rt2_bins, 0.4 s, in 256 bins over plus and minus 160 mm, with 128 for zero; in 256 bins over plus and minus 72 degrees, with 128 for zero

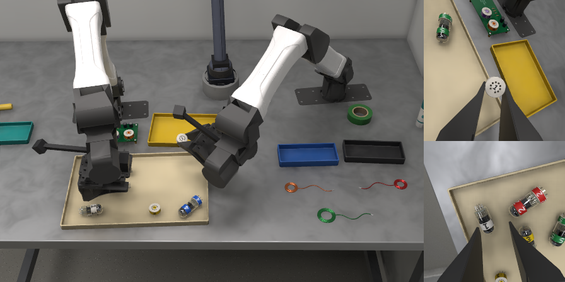R 385 -328 65, -6 -9 -99, -99 10 5, 39. L 281 -112 89, -58 -50 -65, -76 62 20, 24. Camera 1167 -110 955, -71 5 -70, 9 100 -2

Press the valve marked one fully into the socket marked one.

0 140 144 127 128 137 144 124 126 149 147 117 144 136 208
